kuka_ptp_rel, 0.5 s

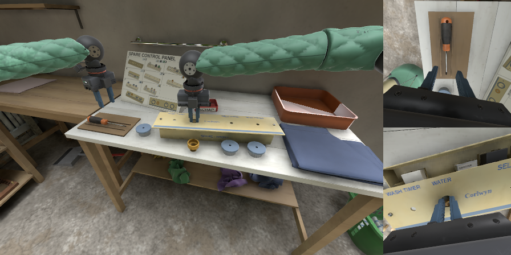R joints 111 25 -102 110 106 -83 -97, 661 37 102, -1 -4 -100, -2 -100 4, 13. L joints 115 64 -106 106 99 -94 108, 732 426 132, 1 5 -100, 92 -38 -1, 44. Torso joints 443. Base. Camera 149 10 438, 81 6 -59, 8 -100 0

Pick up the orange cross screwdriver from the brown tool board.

R: PTP_REL {A1 -0.03, A2 -0.11, A3 -0.10, A4 -0.28, A5 -0.28, A6 -0.19, A7 -0.30}
R: GRIP(30.0)
L: PTP_REL {A1 -1.43, A2 2.26, A3 -2.11, A4 -0.65, A5 -2.50, A6 2.56, A7 7.27}
